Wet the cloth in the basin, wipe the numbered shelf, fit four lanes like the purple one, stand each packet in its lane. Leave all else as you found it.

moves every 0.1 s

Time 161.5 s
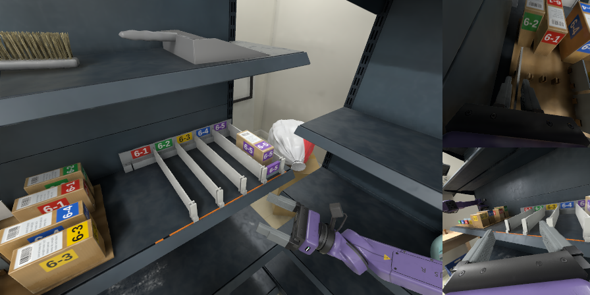C535 R524610335410485541542500591093e626585256 L333613331560571537553500415022e367579260 E500534

hold
L500503500
hold
hold
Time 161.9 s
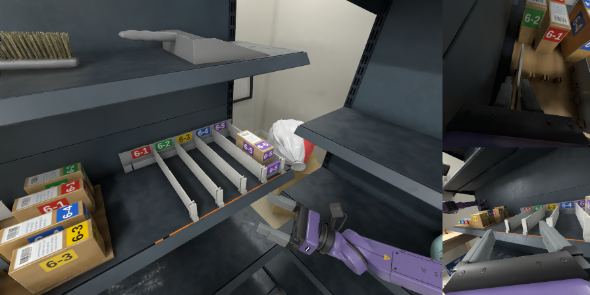C535 R524610335410485541542500591093e626585256 L333614331560571538553500415022e366579259 E500534

L500500500500501500477
hold
hold
hold
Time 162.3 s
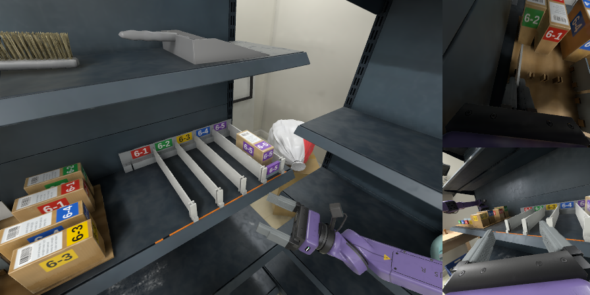C535 R523610335410485541542500591093e626585256 L333614331560571537553500415008e367579260 E500534

hold
hold
L500490501
L500480500
L504471496500498500500
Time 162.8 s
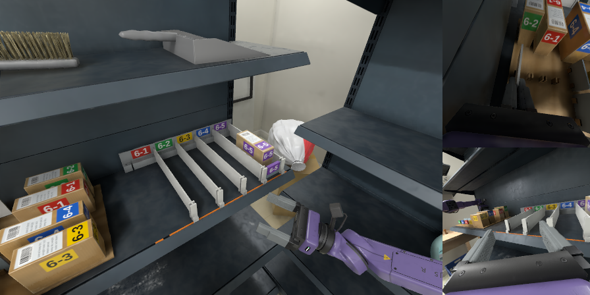C535 R524610335410485541542500591093e626585256 L333611331560570537553499415007e367579261 E500534

L509467489501495499500
L517461479502491498500
L526455469503487496500
L537453464504484495500e491514409
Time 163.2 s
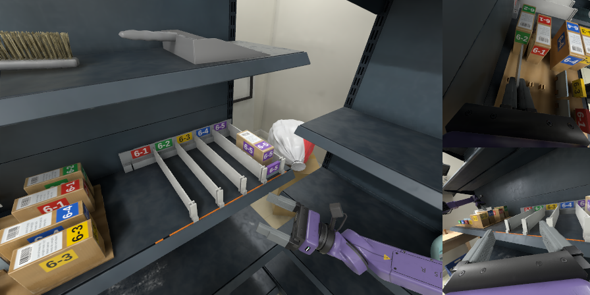C535 R524610335410485541542500591093e626585256 L338599325558569544561500421007e363579244 E500534

L547456463505481494500e500515409
L556464466506480494500e510520413
L563471470506479493500
L569478477506479494500
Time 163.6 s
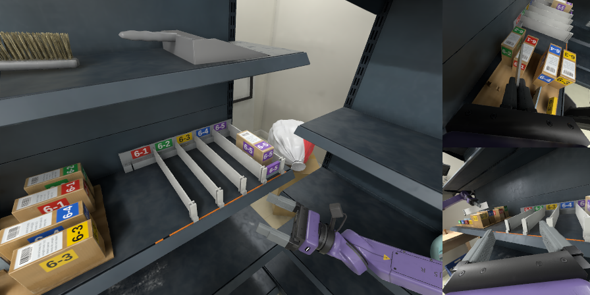C535 R523610335410485541542500591093e626585256 L354588315549562561577501436007e364585216 E500534

L573484485506479495500
L575489494504479496500e521525459
L576492502502480497500e516517471
L575494511500480498500
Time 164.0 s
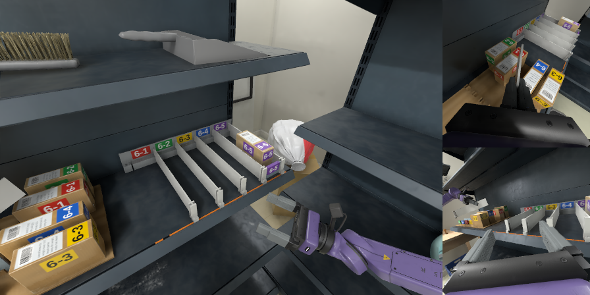C535 R523610335410485541542500591093e626585256 L377584313536558573590500456007e370594201 E500534

L574496517499481499500
L572497524498481500500
L570498528497482500500
L568500533496482500500
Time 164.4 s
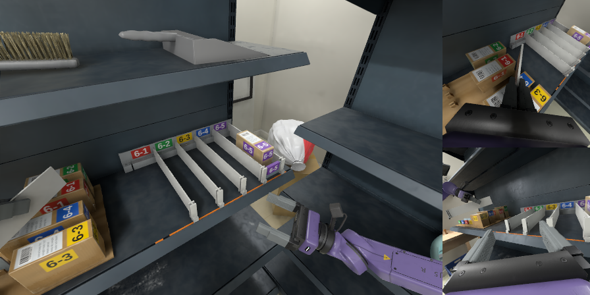C535 R523610335410485541542500591093e626585256 L400583320520560577597499476007e368591205 E500534

L565501537495481500500
L562504542495480499500
L558505547494479499500
L552508553495478499500
